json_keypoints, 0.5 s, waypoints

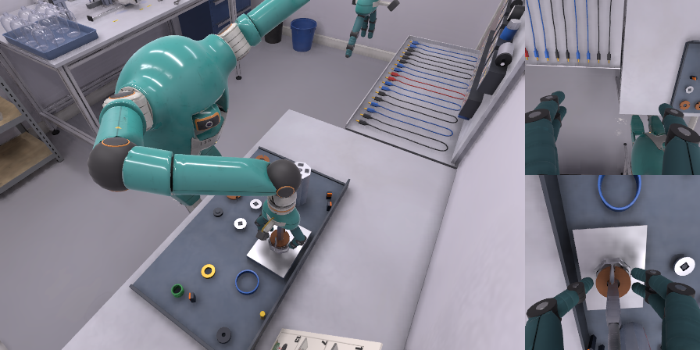R 568 -240 60, -1 1 -100, -100 0 1, 53, tips 0 -36 145, 12 34 146, -12 35 147. L 485 348 301, 0 0 -100, 0 -100 0, 126, tips 0 75 145, 12 -74 147, -12 -74 147. Base. Camera 748 -564 728, -38 54 -76, 83 55 -2
{"right": {"points": [568.4, -241.8, 180.3, 604.0, -240.0, 60.2, 531.3, -240.4, 60.6], "thumb": [0.0, -35.5, 145.0], "index": [11.5, 33.7, 146.3], "middle": [-11.5, 34.8, 146.6]}, "left": {"points": [484.9, 348.4, 420.9, 485.0, 275.3, 301.0, 484.8, 421.4, 300.9], "thumb": [0.0, 75.1, 145.5], "index": [11.5, -74.1, 146.5], "middle": [-11.5, -74.1, 146.5]}, "base": [0.0, 0.0, 0.000]}

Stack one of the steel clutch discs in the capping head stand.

{"right": {"points": [568.3, -241.8, 200.8, 600.2, -240.1, 80.6, 535.1, -240.4, 81.0], "thumb": [0.0, -32.4, 145.0], "index": [11.5, 29.8, 146.3], "middle": [-11.5, 30.0, 146.5]}, "base": [-0.1, -0.1, 0.000]}
